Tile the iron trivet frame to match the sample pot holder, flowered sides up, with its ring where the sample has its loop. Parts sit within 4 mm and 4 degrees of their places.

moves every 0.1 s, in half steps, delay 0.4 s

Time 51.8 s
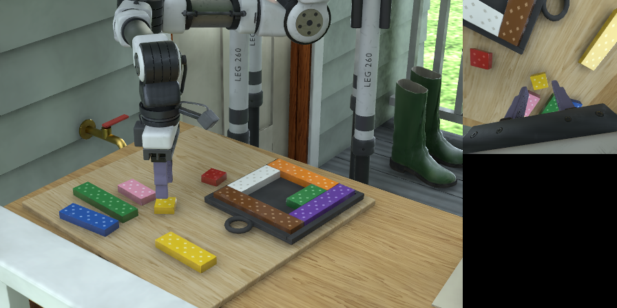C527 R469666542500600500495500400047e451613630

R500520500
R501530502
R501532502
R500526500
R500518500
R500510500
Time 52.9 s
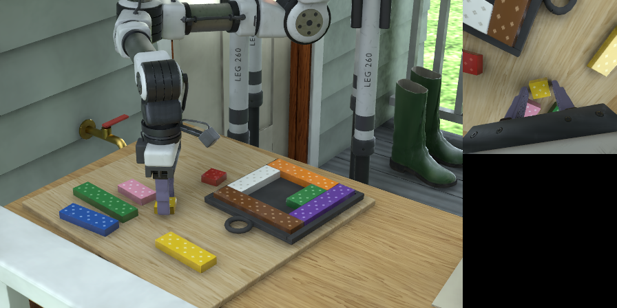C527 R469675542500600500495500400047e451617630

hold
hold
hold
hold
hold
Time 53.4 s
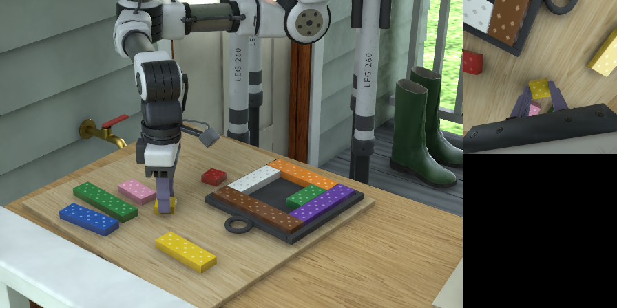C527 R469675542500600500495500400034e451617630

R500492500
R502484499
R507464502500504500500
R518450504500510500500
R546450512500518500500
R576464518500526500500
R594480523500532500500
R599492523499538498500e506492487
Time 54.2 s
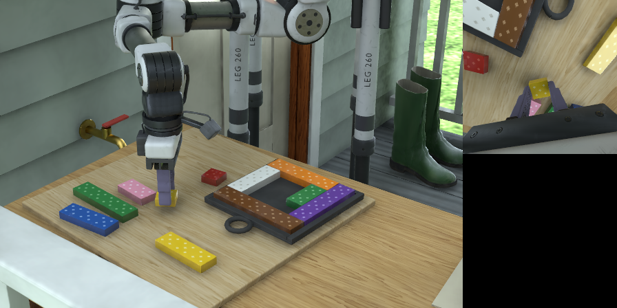C527 R471668542500600500492500400034e451613630

R599498523501542497500e507496483
R597502524501544497500
R593504523499542498500
R583508520499538498500
R565512516500534500500
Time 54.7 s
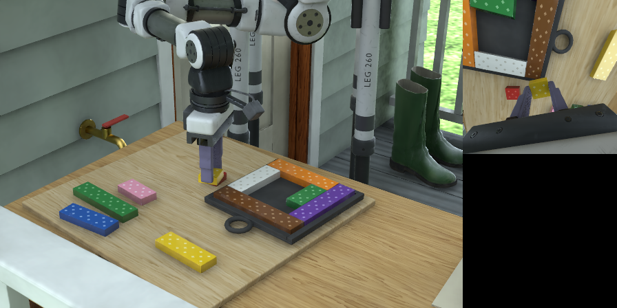C527 R492663547500600500465499406034e452609629

R546518510500526500500
R525516506500516500500
R510512503501508497500
R502508499
R500506500
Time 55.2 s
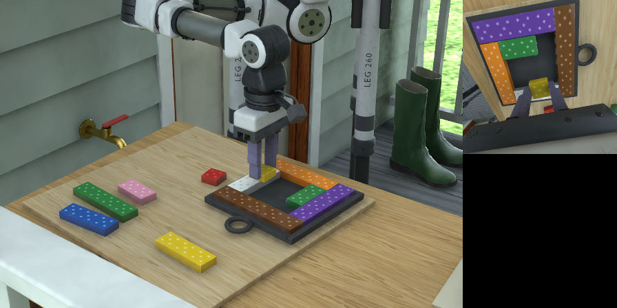C527 R513665553499600500435499424034e455607623

hold
R500502500
hold
hold
hold
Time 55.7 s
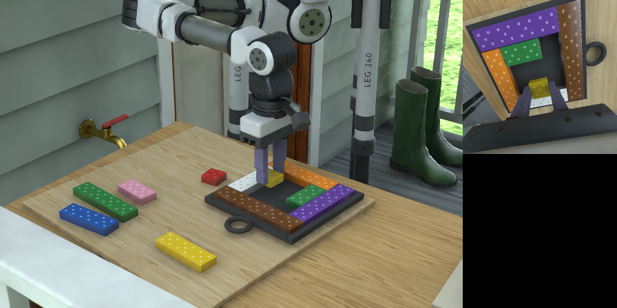C527 R515667553501600500431501428034e456608621

R498502501
R497506499
R497508499
R500508500
R500508500
R498508501
R498510501
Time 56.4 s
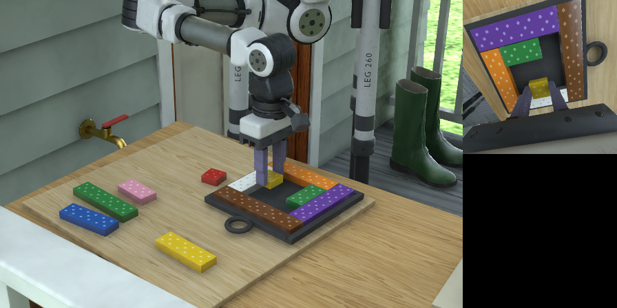C527 R515668553501600500431501427034e456608621

R501510502
R501510502
R498510501
R498508501
R500506500
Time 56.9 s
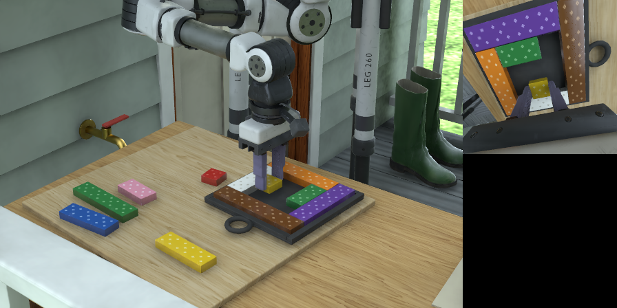C527 R515671553500600500431501428034e455609621

R500500500
hold
hold
hold
hold
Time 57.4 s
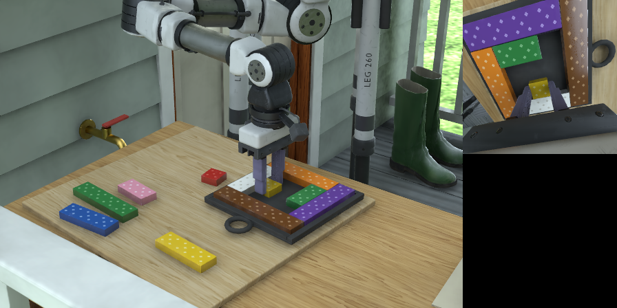C527 R515672553500600500431500427034e455610621

hold
R500500500500500500510
R501500502500500500509
hold
R500500500
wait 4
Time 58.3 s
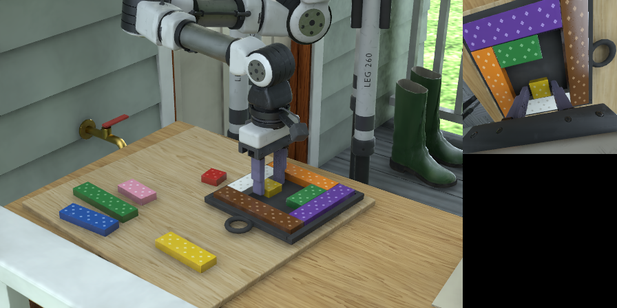C527 R515672553501600500431501427044e455610621

hold
R500494500
R498482501
R491460505500498500500
R479442513500496500505
R449444530501492502500
R422462544501486502500
R409486550500484500500
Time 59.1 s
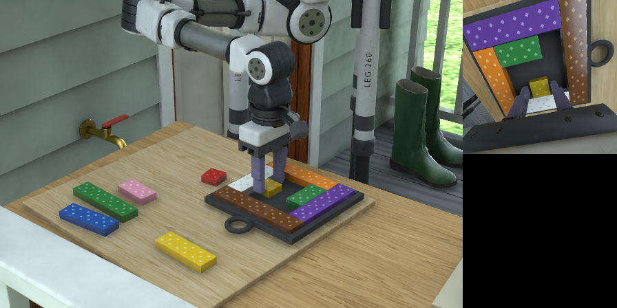C527 R514671553501600500431500427043e455609622

R414508546500484500500
R438524536500484500500
R462532524502486499500
R480526511501492502500
R492516503
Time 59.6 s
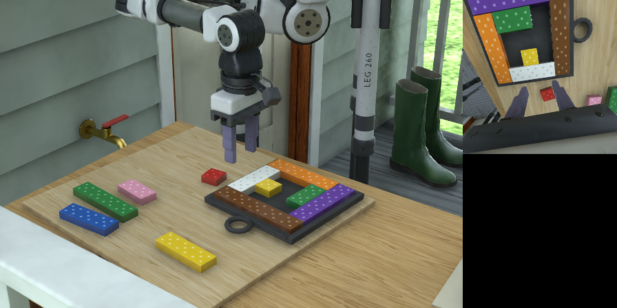C527 R500660562500600500438500421048e450606637

R498508501
R500504500
hold
hold
hold
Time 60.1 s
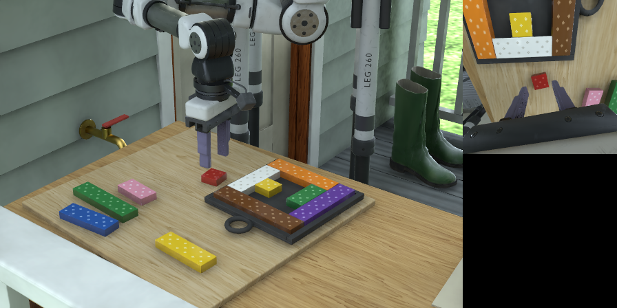C527 R490666567500600500446500416048e448610647

R499510498500498500500
R499520498
R499528498
R500532500
R500528500
R500518500
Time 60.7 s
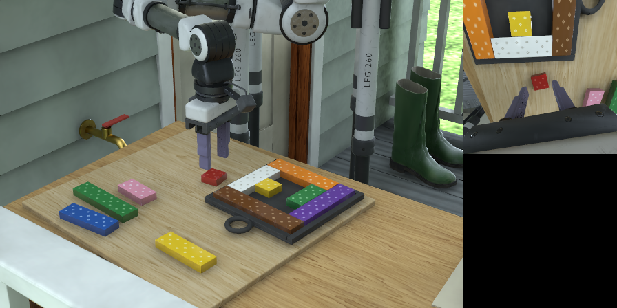C527 R490667567500600500446500416048e448611647

R500508500
hold
hold
R500500500500500500476
hold
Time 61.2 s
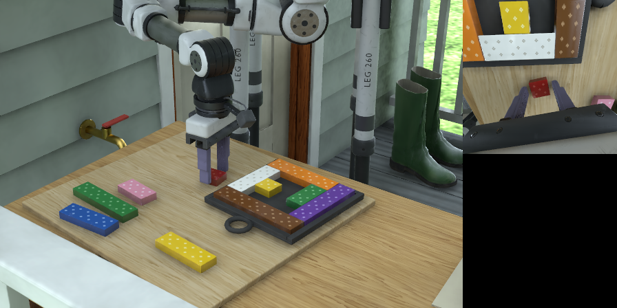C527 R490674567500600500447500415048e447614647

hold
hold
hold
hold
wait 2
R500494500
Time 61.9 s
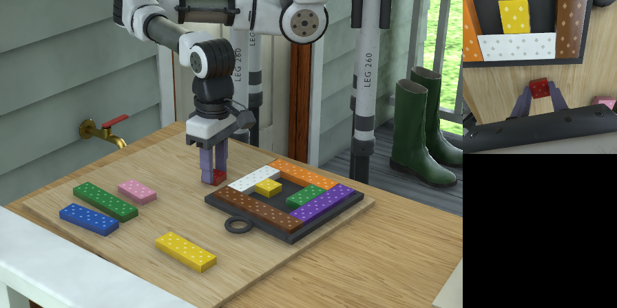C527 R490674567500600500447500415034e447614647

R502484499
R505464496500502500500
R516450490500504500500
R543452472502506499500
R570464457502508499500
R583480446500512500500
R587494445497514499500
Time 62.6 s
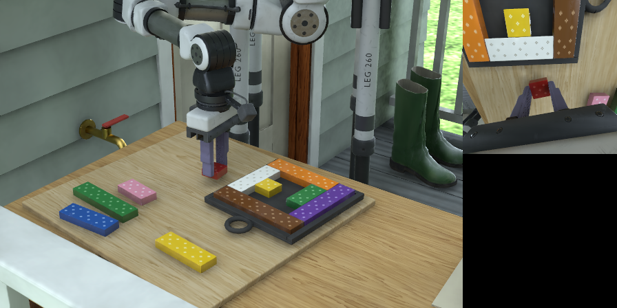C527 R491669567500600500446500416034e447612646

R584502448497514499500
R575508453499514498500e535502423
R557512463500512500500e527506442
R540518476500510500500e520508459
R521516487
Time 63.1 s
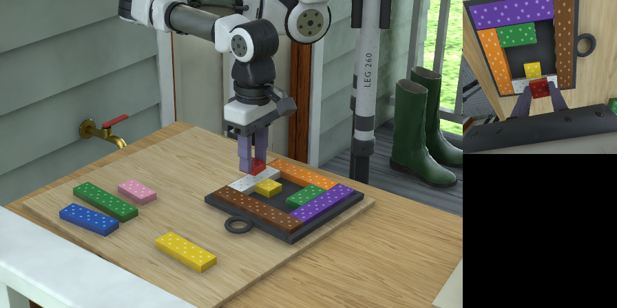C527 R510663554500600500438500422034e453606628

R509510495
R502508499
R500506500
R500504500
R500502500
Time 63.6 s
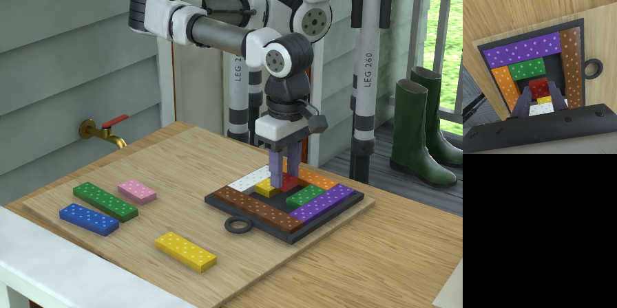C527 R521666547500600500431500427034e460607613

hold
hold
R500500500500502500500
hold
hold
hold
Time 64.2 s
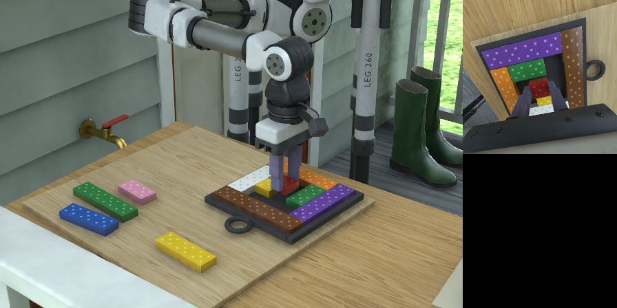C527 R521668547500600500431500427034e460607613

R498502501
R498506501
R498508501
R500508500
R500508500
R500508500
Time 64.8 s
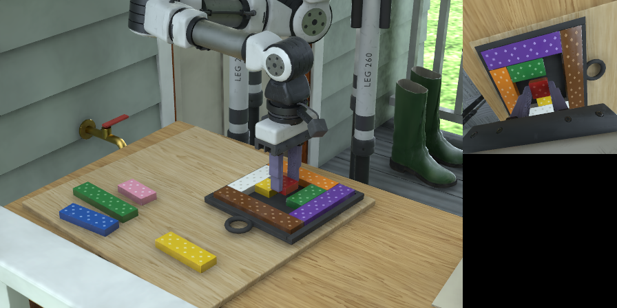C527 R521668547500600500431500428034e460607613

R500510500
R500510500
R500510500
R502510499
R502508499
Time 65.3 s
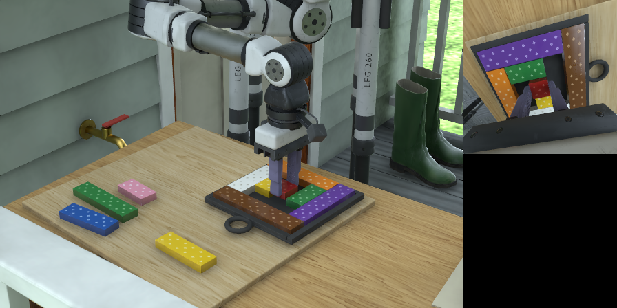C527 R521670547500600500431500428034e460609613

R499504498
R500500500
hold
hold
hold
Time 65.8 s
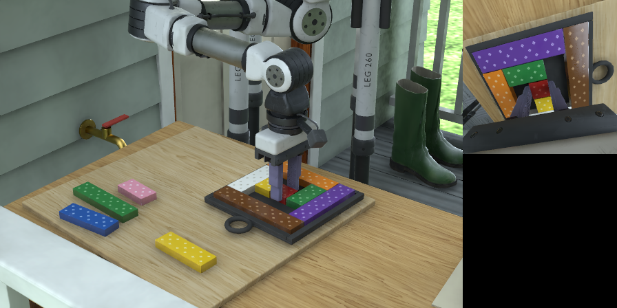C527 R521672547500600500431500428034e460610613

hold
hold
R499500498500500500510
R499500498500498500509
R500500500
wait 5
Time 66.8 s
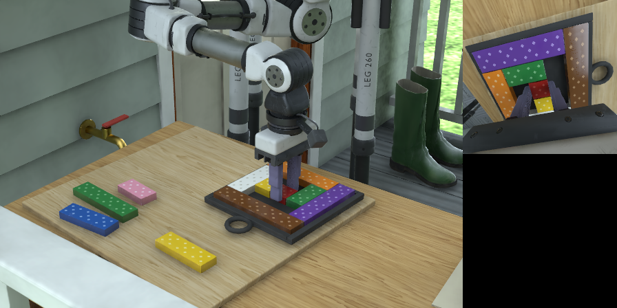C527 R521672547500600500432500427042e460610613

R500494500
R498484501
R491464499
R477446495
R446446489500498500500
R416462484
R396480481500496500500
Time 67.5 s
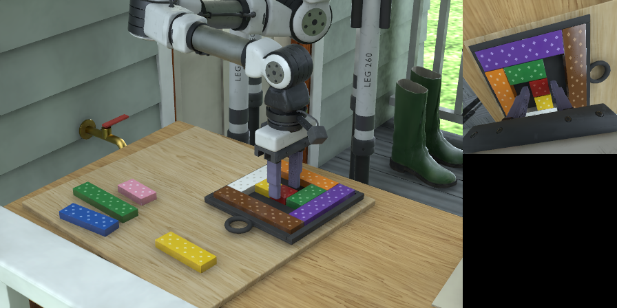C527 R521670547500600500432500427043e460609613

R392492480500496500500
R392498480500494500500
R391500478501494502500
R391500478499494503500
R391500478498494501500
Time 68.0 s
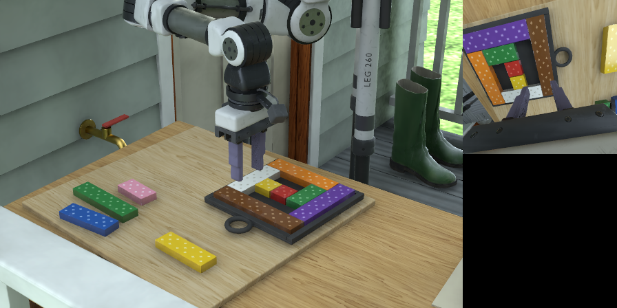C527 R499660543501600500433501425043e456606622

R392500480500494500500
R392500480501494502500
R393500478501494502500
R393502478499494503500
R401508481498494501500
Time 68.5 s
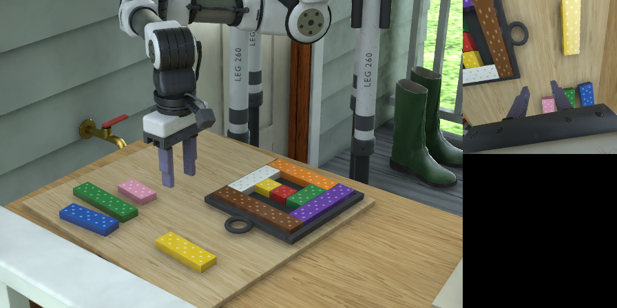C527 R473660538501600500438500422043e454608626

R412514484500494500500
R436524486
R458530489499498503500
R481524494499498503500
R493514498
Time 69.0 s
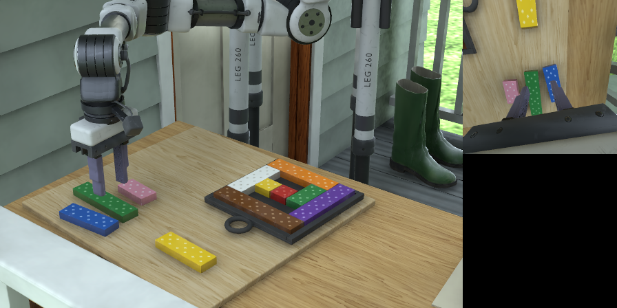C527 R442661532501600500443501418043e455610621

R500508500
hold
hold
hold
hold
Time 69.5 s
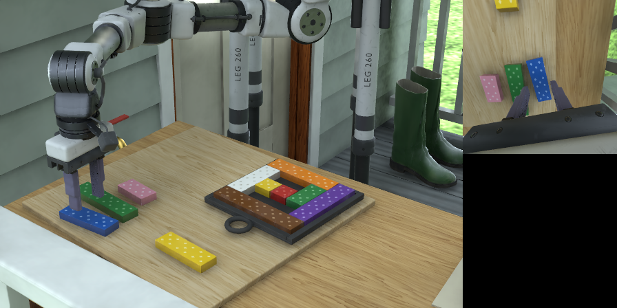C527 R437667531500600500444500417043e456613618

R499508498
R499518498
R499526498
R500528500
R500524500
R500516500
hold
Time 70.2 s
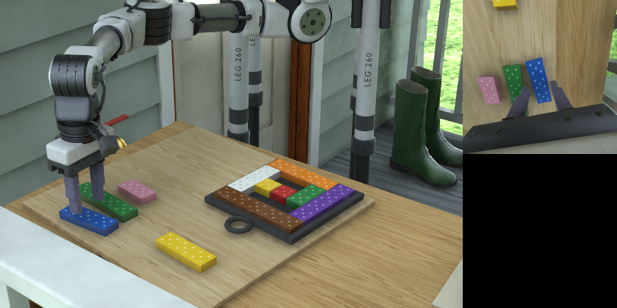C527 R437669530500600500444500417043e456614618

R500502500
R500500500500500500481
hold
hold
hold
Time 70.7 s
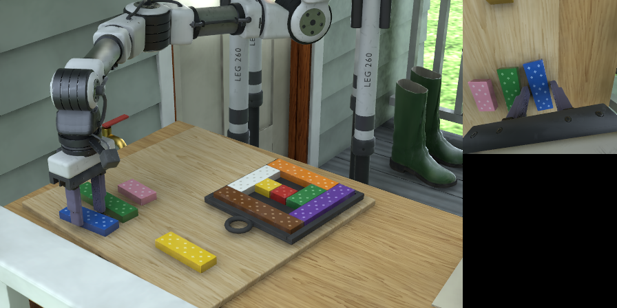C527 R437674530500600500444500417043e456617619

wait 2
R500492500
R502482499
R509462501
R525446504
R558448508500502500500
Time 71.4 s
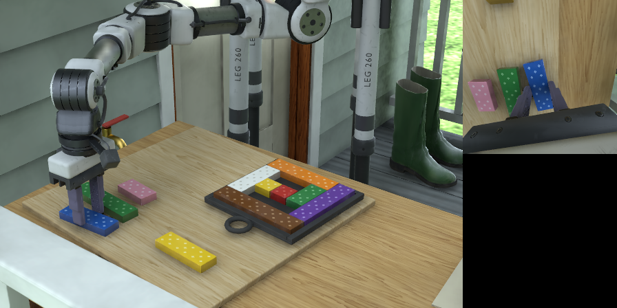C527 R437674530500600500444500417034e456617619

R591462511500504500500
R608482514500504500500
R613494514499506498500
R615500515501506497500e498502505
R615500515502508499500
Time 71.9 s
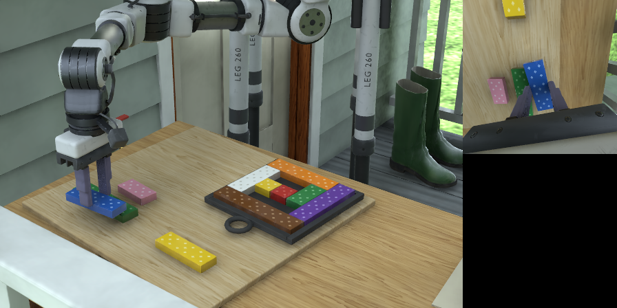C527 R446663531500600500443500418034e455610622

R617500515502508499500
R616500513499508498500
R615500513499506498500
R613500514499506498500
R606504514500506500500
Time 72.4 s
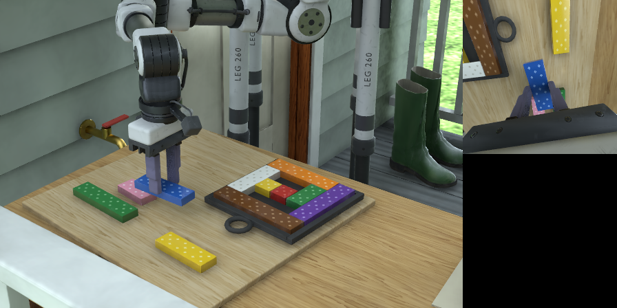C527 R472661535500600500439500421034e454609623

R597508511500506500500
R575512510
R553516507501504497500
R528516503
R511512501
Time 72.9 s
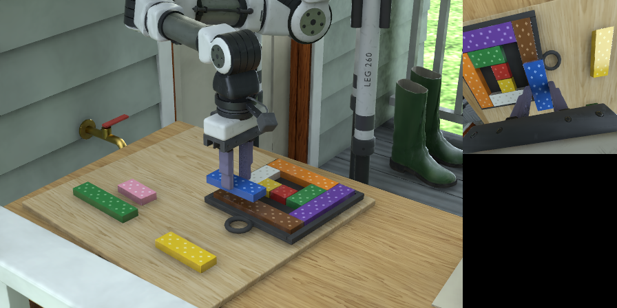C527 R502662539500600500434499425034e458607617

R503508501
R500506500
hold
hold
R500500500
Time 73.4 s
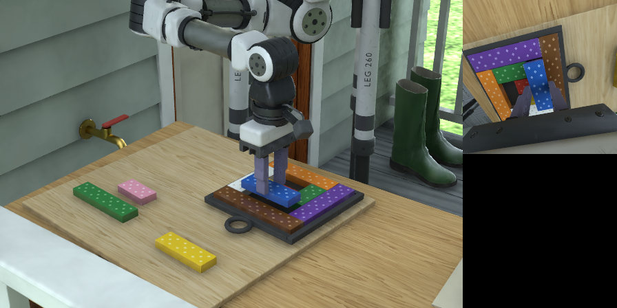C527 R515666540500600500432500427034e460608612

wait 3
R500500500
R501504502500502500500
R501508502
R500508500
R500506500
R500500500
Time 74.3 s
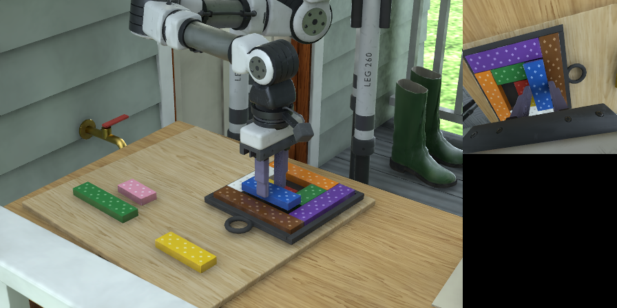C527 R515667541500600500431500427034e460608612

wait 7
R499498498
R499500498
R502504499
R500508500
R500500500
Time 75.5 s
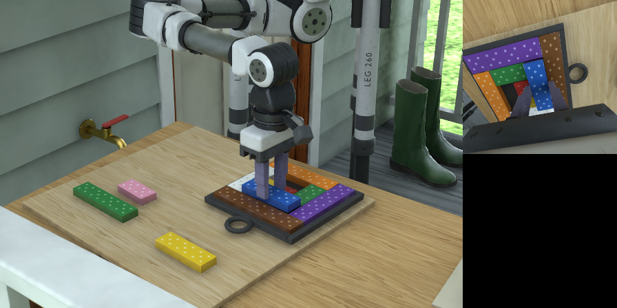C527 R515668541500600500431500428034e460609612

hold
hold
hold
hold
hold
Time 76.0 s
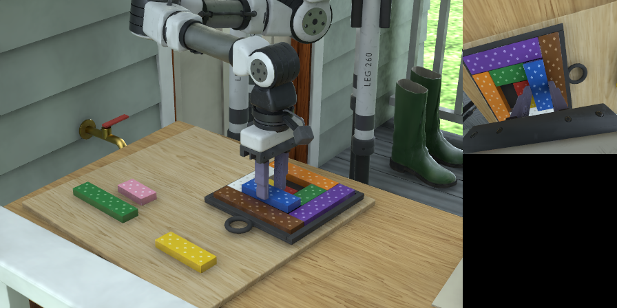C527 R515668540500600500431500428034e460608612

hold
R503498501
hold
R500502500
R500504500
R500500500
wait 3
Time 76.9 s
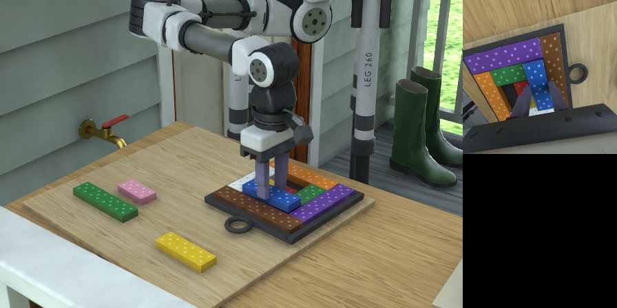C527 R515668541500600500431501428034e460609612

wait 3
R500498500501500497500
R500498500506500494500
R497498499511502490500
R499500498513502489500
R500500500508500493500
R500502500
R498500501
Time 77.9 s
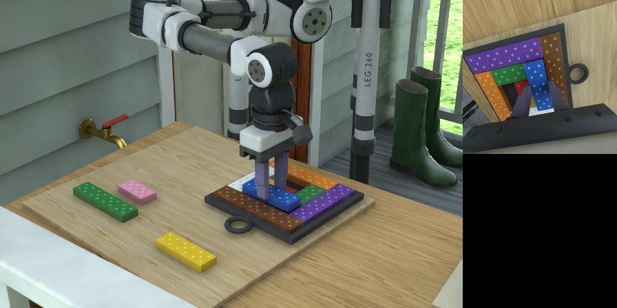C527 R515668541502600502431503428034e460609612

hold
hold
hold
R499500498
hold
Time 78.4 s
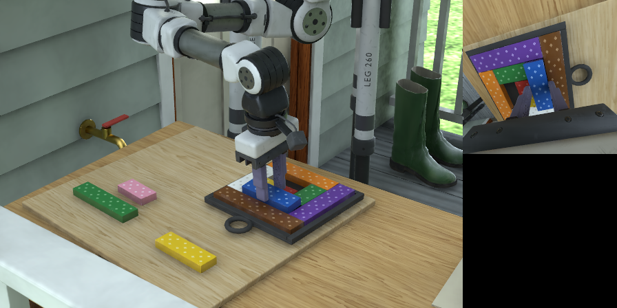C527 R515668540508599508431511429034e461611611

R497500499497500503500
R498500501494500506500
R500502500491500510500
R500502500491500510500
R500504500492500507500
R500506500
R500508500
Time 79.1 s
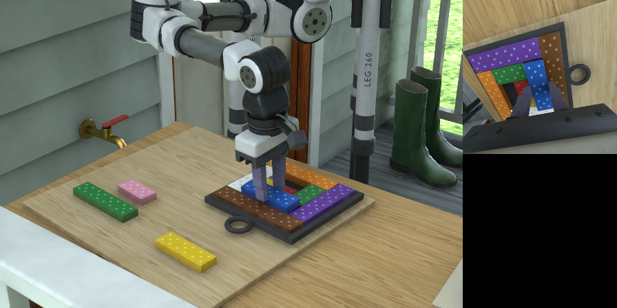C527 R515668540505600506431508428034e461610611

R500510500
R500508500
R500506500
R500504500
hold
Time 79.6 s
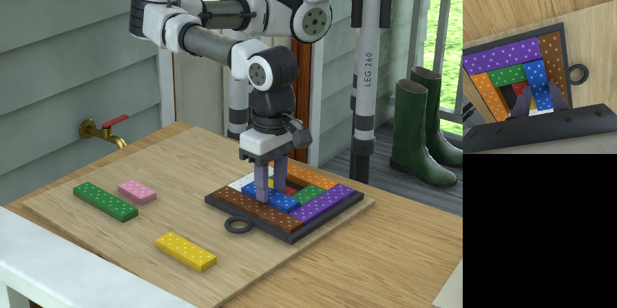C527 R515669540500600501431501428034e460609612

R500502500
hold
R500502500500500500510
R500502500500500500509
hold
R500500500
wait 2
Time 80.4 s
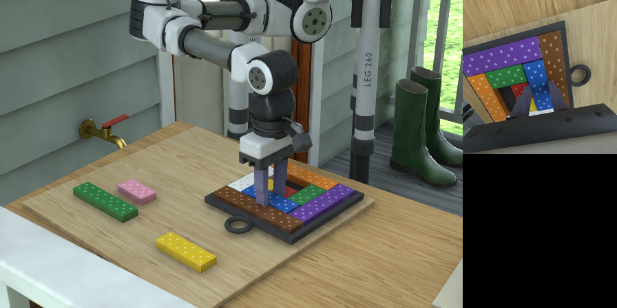C527 R515671540500600501431501428034e460610612

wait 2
R500494500
R498486501
R491466503
R475450507498500501504
R443452513
R414468519501502502500
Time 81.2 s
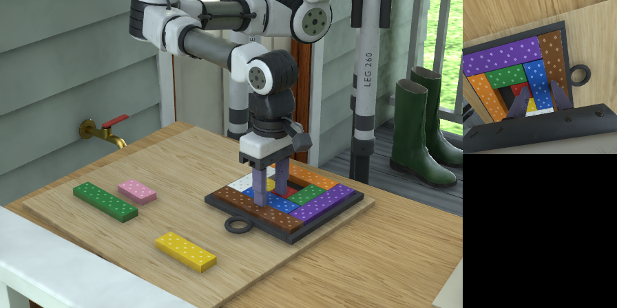C527 R515670540500600501431501428043e460610612

R400484522
R396494523500502500500
R394500524500502500500
R394500524
R394500524500502500500
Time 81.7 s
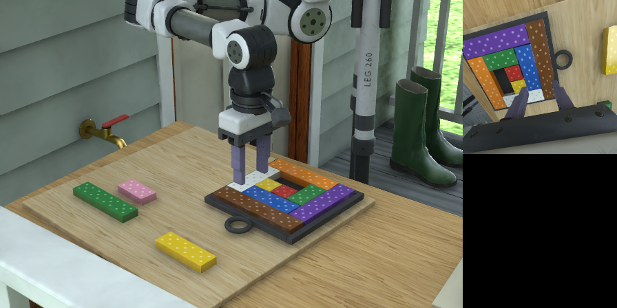C527 R503660543500600500430500428047e457605620

R397502525500504500500
R404508522
R415516519501502502500
R437524513
R459530510
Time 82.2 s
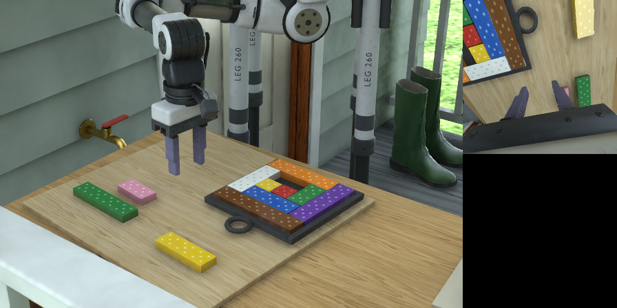C527 R473660550500600500429500430047e450607638

R480524505
R494514502
R500506500
R500504500
hold
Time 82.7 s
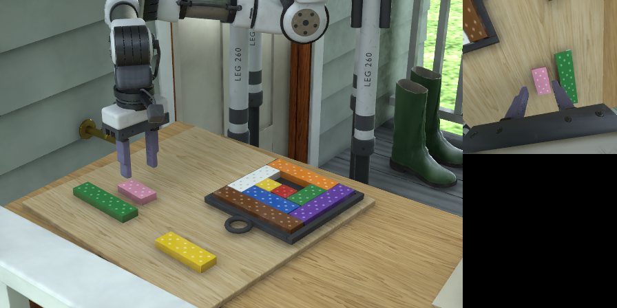C527 R455665554500600500428500431047e448610644

hold
hold
R500508500500502500500
R500516500
R499526498
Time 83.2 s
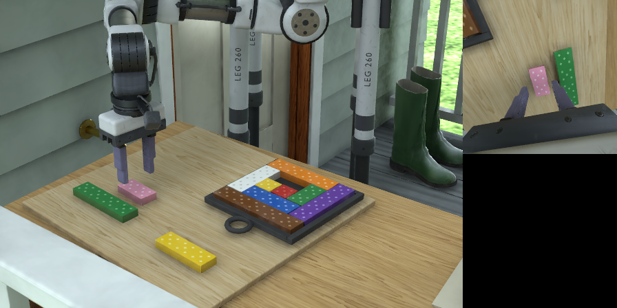C527 R455667554500600500428500431047e448611644

R499528498
R498524501
R498516501
R500508500
hold
hold
